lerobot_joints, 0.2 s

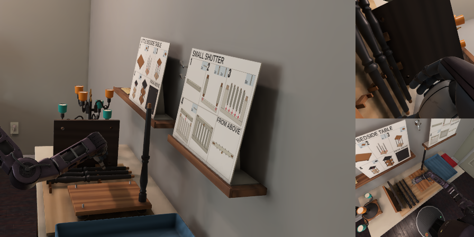R joints 33 33 -21 89 82 -68 -78, 553 -126 142, 46 23 -86, 1 97 26, 42, tips 12 12 105, 18 67 105, 3 67 105, -10 67 103, -23 69 91. Torso joints 685. Base. Camera 66 -1574 707, 48 85 -23, 88 -47 9
{"j1.pos": 32.8, "j2.pos": 32.7, "j3.pos": -20.6, "j4.pos": 89.5, "j5.pos": 81.8, "j6.pos": -68.3, "j7.pos": -78.2, "grip.pos": 52, "thumb_x.pos": 12.4, "thumb_y.pos": 11.9, "thumb_z.pos": 105.0, "index_x.pos": 18.1, "index_y.pos": 66.5, "index_z.pos": 105.3, "middle_x.pos": 3.1, "middle_y.pos": 66.8, "middle_z.pos": 104.9, "ring_x.pos": -10.3, "ring_y.pos": 66.8, "ring_z.pos": 102.6, "little_x.pos": -23.3, "little_y.pos": 68.6, "little_z.pos": 91.3, "t1.pos": 685.5, "forward.pos": 0.0, "left.pos": 0.0, "turn_left.pos": 0.0}

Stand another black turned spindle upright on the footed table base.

{"j1.pos": 37.4, "j2.pos": 31.6, "j3.pos": -29.3, "j4.pos": 86.4, "j5.pos": 83.6, "j6.pos": -68.5, "j7.pos": -68.6, "grip.pos": 50, "thumb_x.pos": 12.4, "thumb_y.pos": 13.9, "thumb_z.pos": 104.1, "index_x.pos": 18.2, "index_y.pos": 66.3, "index_z.pos": 105.3, "middle_x.pos": 3.1, "middle_y.pos": 66.7, "middle_z.pos": 104.9, "ring_x.pos": -10.4, "ring_y.pos": 67.4, "ring_z.pos": 102.5, "little_x.pos": -23.4, "little_y.pos": 69.2, "little_z.pos": 91.3, "t1.pos": 686.2, "forward.pos": 0.0, "left.pos": 0.0, "turn_left.pos": 0.0}
